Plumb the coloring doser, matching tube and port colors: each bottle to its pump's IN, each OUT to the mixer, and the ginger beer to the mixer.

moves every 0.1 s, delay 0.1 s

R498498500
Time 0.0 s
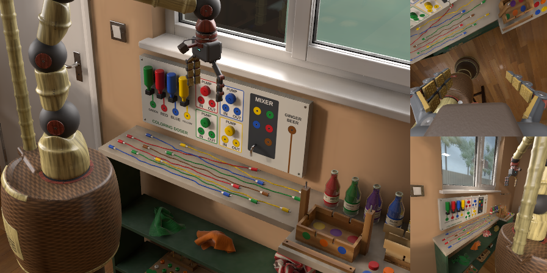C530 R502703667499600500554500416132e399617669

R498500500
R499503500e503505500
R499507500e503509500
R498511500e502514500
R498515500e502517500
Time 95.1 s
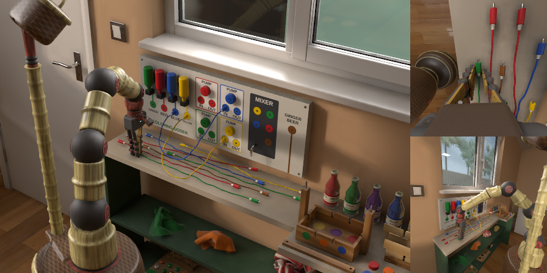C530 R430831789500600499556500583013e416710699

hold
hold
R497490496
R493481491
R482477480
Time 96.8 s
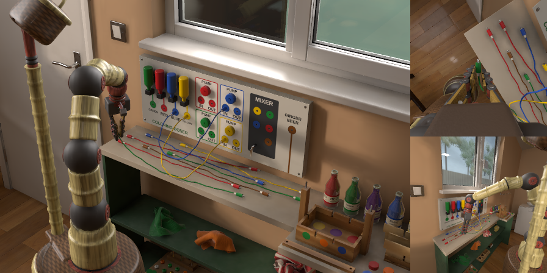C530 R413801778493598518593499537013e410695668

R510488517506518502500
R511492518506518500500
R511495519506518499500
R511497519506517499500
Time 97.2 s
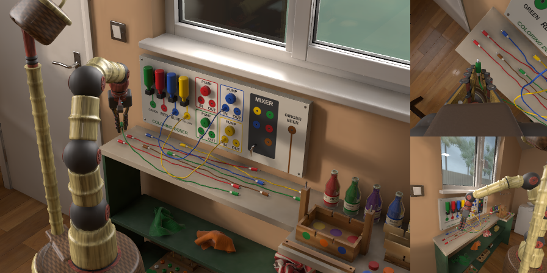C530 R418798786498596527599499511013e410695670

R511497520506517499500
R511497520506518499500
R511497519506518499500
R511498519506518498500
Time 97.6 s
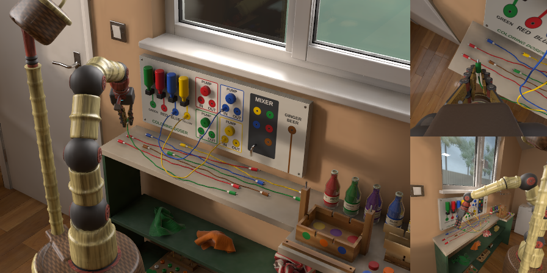C530 R423797796507594534599498484013e410697674

R512497519507518498500
R512498519506518499500
R513498520506517499500
R514500523506516498500
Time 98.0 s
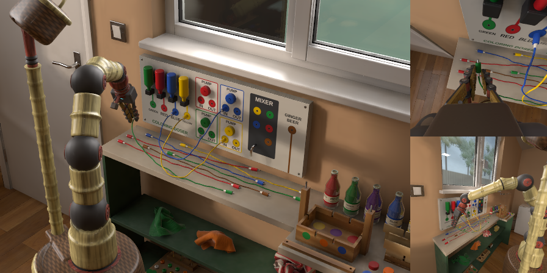C530 R428797805519590538591499458013e409699680

R516503525505514498500
R514505522503509499500
R512505517502504500500
R507501508
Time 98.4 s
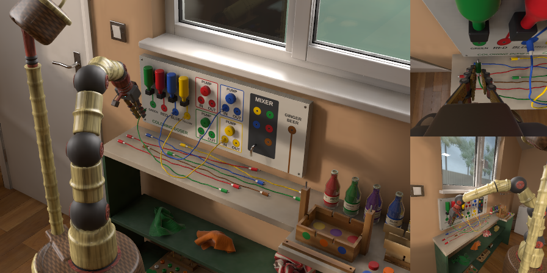C530 R434799815527588539582500443013e410704690

hold
hold
hold
hold
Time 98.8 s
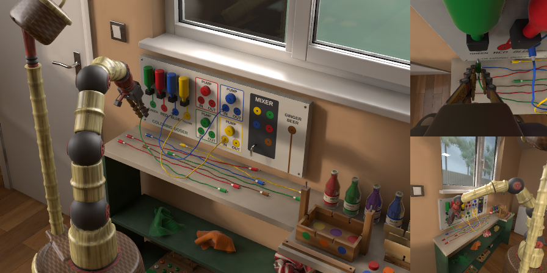C530 R436800816527588540582500443013e410704690

R505500504500500499500
R509500508
R509498509
R506494507
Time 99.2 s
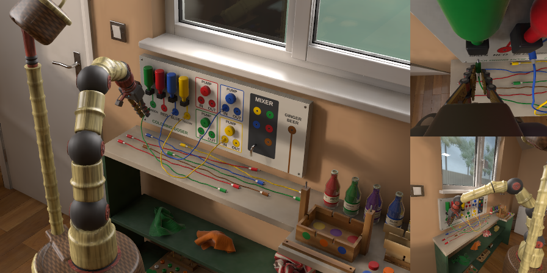C530 R438800819528588540582500443013e411705693

R504492505
R503494503
R503496502
R504495502501500499500
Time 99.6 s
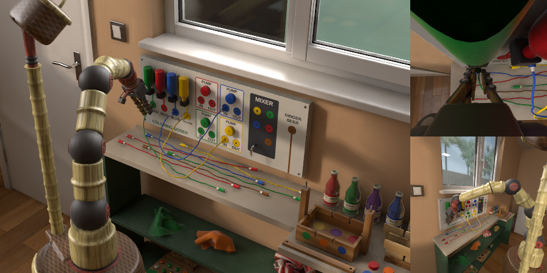C530 R439799821528588539582500443013e412706694

R502493501502500499500
R499491499503500498500
R498487498504500497500
R498485498505500497500
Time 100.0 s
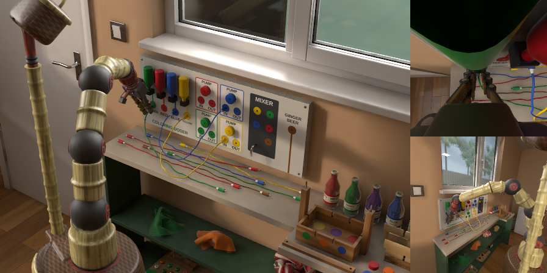C530 R440798822529586541582499443013e411705693

R499486499505500497500
R500489500504500498500
R500495501
R501499501
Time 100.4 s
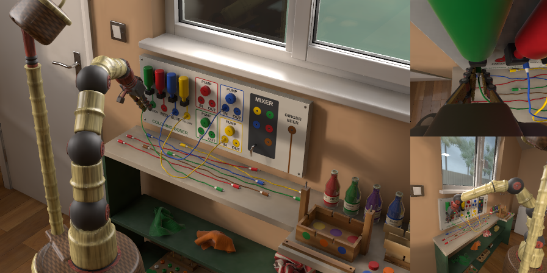C530 R440794821532583545582500443013e410704690

R501500501
hold
hold
R501499500
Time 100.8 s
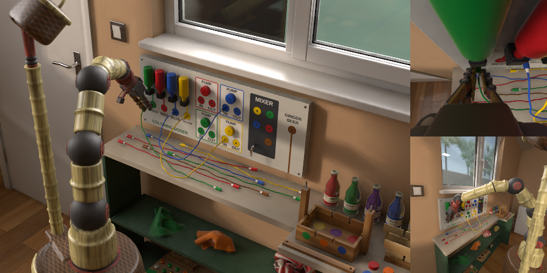C530 R440794821532583546582500443013e410704690

hold
R501499500501500499493
R501499500501500499493
R501498500500499500493
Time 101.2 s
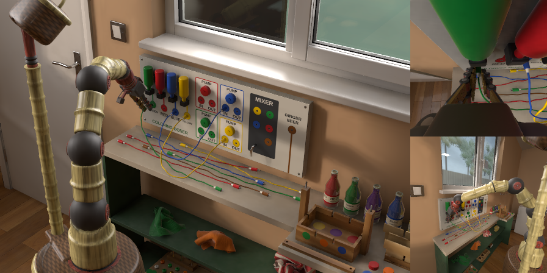C530 R440795821533583546582500443013e410704690

hold
R501498500501500500500
hold
hold
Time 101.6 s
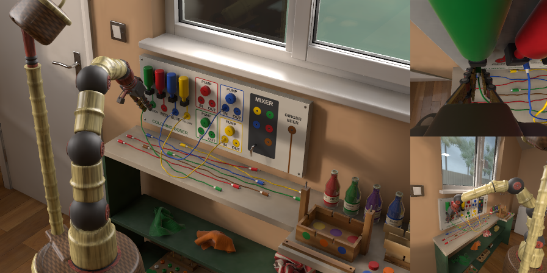C530 R440795821532583546582500443012e410704690

hold
hold
R501498500500499501500
R502498501499498502500
